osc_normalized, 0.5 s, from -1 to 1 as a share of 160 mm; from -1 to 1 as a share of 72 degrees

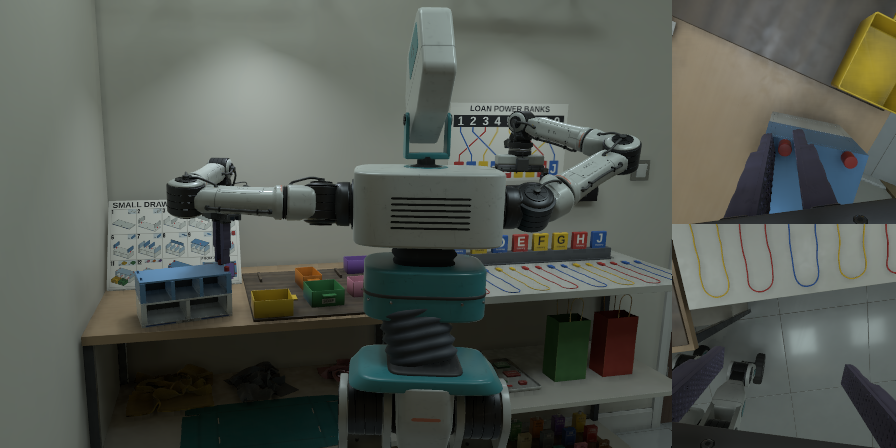R 419 -301 1138, 0 0 -100, 0 -100 0, 128. L 318 547 1003, 0 0 -100, -67 -74 0, 21. Base. Camera -1283 133 1416, 98 5 -19, 6 -100 1

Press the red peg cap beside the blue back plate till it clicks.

[0.000, 0.000, 0.000, 0.000, 0.000, 0.000, -1.00, -0.092, -0.037, 0.043, 0.000, 0.000, 0.000, 0.67, 0.000, 0.000, 0.000]
